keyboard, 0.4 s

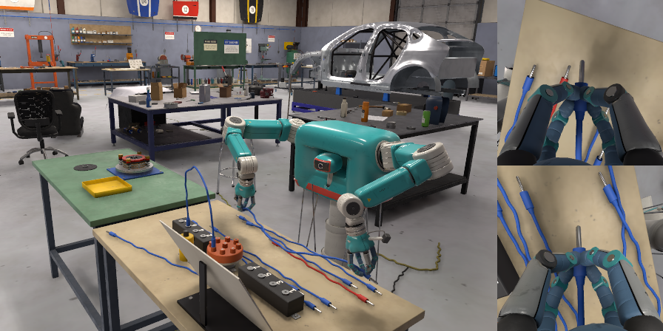R -9 665 1683, -6 95 30, 89 19 -41, 9, tips 0 -6 121, 6 0 120, 0 17 122, -17 0 122. L 376 668 1172, 28 95 -14, 14 -18 -97, 9, tips 0 6 120, 6 0 120, 0 -17 122, -17 0 122. Base. Camera 803, 1 28 96, 100 -2 0

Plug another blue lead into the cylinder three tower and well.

R> a17 r94 s35 k19 e6 l2 x9 thumb 0 3 -2 index -6 0 -4 middle 0 -4 -3 ring 4 0 -3 L> a33 r92 w4 i7 q7 j17 x9 thumb 0 -4 -3 index -4 0 -4 middle 0 5 -3 ring 5 0 -3
